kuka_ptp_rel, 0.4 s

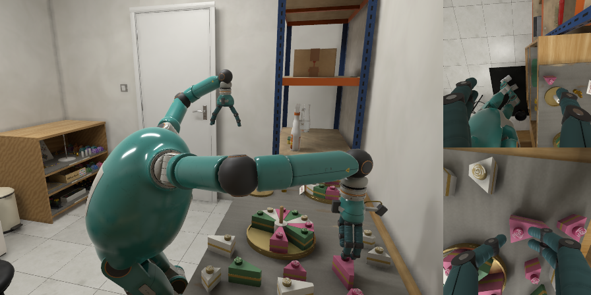R joints 101 102 -77 81 104 -90 116, 479 -545 93, -1 0 -100, -39 -92 0, 35, tips 0 -26 145, 12 26 146, -12 26 146. L joints 148 94 -84 106 -57 113 12, 395 316 294, 0 1 -100, 80 -60 0, 126, tips 0 75 145, 12 -74 147, -12 -74 147. Torso joints 397. Base. Camera -13 -1105 541, 25 93 -25, 96 -26 -1

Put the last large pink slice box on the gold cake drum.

R: PTP_REL {A1 -0.40, A2 -0.09, A3 -0.12, A4 0.17, A5 -0.14, A6 0.61, A7 0.07}
R: GRIP(25.5)
R: SET_thumb({thumb_x 0.0, thumb_y 7.1, thumb_z 0.0})
R: SET_index({index_x 0.0, index_y -6.4, index_z 0.0})
R: SET_middle({middle_x 0.0, middle_y -8.6, middle_z 0.1})
